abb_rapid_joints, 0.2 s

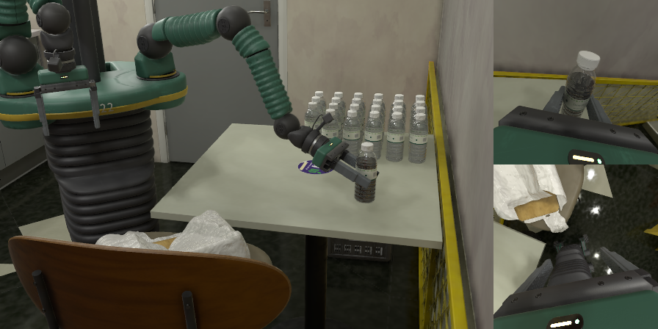R joints -18 6 0 126 0 49 18, 369 -97 1021, 0 0 -100, 0 -100 0, 110. L joints 32 70 0 84 6 -41 -3, 652 591 855, 74 54 -40, 59 -81 -1, 47. Torso joints 655. Base. Camera 1740 -166 1448, -86 33 -39, 37 93 -4
T_ROB_R: MoveAbsJ [-18.2,5.5,-0.4,125.8,0.1,48.6,17.7], vmax, fine, tool0;
T_ROB_R: g_MoveTo 110.0;
T_ROB_L: MoveAbsJ [32.0,70.2,-0.3,84.2,5.6,-40.8,-2.9], vmax, fine, tool0;
T_ROB_L: g_MoveTo 46.8;
Set_torso [655.2];
Set_base [0.0,0.0,0.0];

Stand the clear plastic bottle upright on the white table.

T_ROB_R: MoveAbsJ [-18.2,5.5,-0.5,125.8,0.1,48.6,17.7], vmax, fine, tool0;
T_ROB_L: MoveAbsJ [34.6,77.7,-0.4,68.9,2.9,-34.5,-1.5], vmax, fine, tool0;
T_ROB_L: g_MoveTo 41.8;
Set_base [0.0,0.1,0.0];
